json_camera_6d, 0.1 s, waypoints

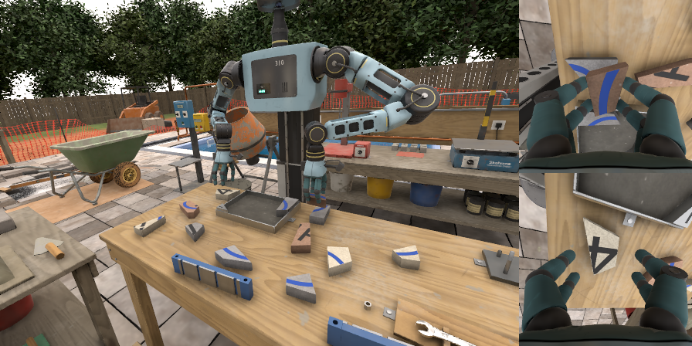R -159 33 1062, -1 98 19, -32 18 -93, 80, tips 19 -48 131, 19 48 131, -19 48 131, -19 -48 131. L 195 80 815, 8 94 33, -47 32 -82, 39, tips 19 27 130, 19 -28 131, -19 -24 131, -19 21 130. Base. Camera 458, -7 -94 -33
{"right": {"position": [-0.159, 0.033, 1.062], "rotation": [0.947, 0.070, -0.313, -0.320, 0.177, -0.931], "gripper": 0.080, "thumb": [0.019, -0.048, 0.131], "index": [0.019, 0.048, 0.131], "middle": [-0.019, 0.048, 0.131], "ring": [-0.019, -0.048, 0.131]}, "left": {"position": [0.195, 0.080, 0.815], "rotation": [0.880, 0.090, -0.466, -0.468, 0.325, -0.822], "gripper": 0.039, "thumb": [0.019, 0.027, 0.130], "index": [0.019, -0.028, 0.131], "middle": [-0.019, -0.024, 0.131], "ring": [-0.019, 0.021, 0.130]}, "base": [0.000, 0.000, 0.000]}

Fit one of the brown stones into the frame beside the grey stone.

{"right": {"position": [-0.160, 0.033, 1.063], "rotation": [0.947, 0.065, -0.314, -0.321, 0.171, -0.932], "gripper": 0.080, "thumb": [0.019, -0.049, 0.131], "index": [0.019, 0.048, 0.131], "middle": [-0.019, 0.048, 0.131], "ring": [-0.019, -0.048, 0.131]}, "left": {"position": [0.146, 0.066, 0.862], "rotation": [0.869, 0.106, -0.483, -0.489, 0.325, -0.809], "gripper": 0.025, "thumb": [0.019, -0.004, 0.117], "index": [0.019, 0.018, 0.104], "middle": [-0.019, 0.017, 0.105], "ring": [-0.019, -0.018, 0.105]}, "base": [0.000, 0.000, 0.000]}
